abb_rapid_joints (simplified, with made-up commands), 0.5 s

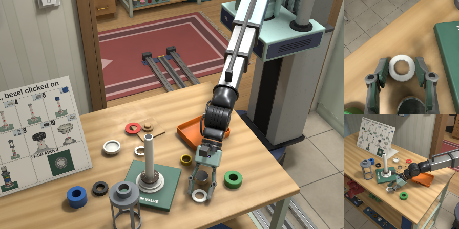R joints -48 78 121 121 0 -30 0, 626 634 20, 50 55 -67, 74 -67 0, 45. Torso joints 625. Camera 1029 1316 1021, -31 -68 -66, -91 41 1
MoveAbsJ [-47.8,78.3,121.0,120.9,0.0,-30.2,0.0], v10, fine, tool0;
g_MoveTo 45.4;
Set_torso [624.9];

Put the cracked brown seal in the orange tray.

MoveAbsJ [-47.8,78.7,120.4,120.3,0.0,-30.6,0.0], v10, fine, tool0;
g_MoveTo 64.6;
